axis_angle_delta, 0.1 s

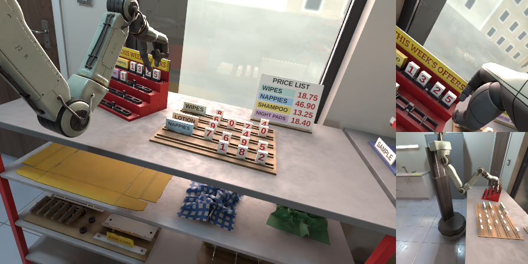R 581 316 1048, 24 13 -96, 86 43 27, 11, tips 19 35 149, 20 77 150, 8 52 89, -13 48 80. Base. Camera 173 -541 1269, 55 70 -46, 82 -56 14

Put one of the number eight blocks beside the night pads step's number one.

position: 3.5 -3.8 -1.4; rotation: 0.15 -0.23 0.96 2.6; gripper: 1.1; thumb: 0.0 0.0 0.0; index: -0.1 0.0 0.0; middle: 0.0 0.0 0.0; ring: 0.0 0.0 0.0
base: 0.0 0.0 0.0
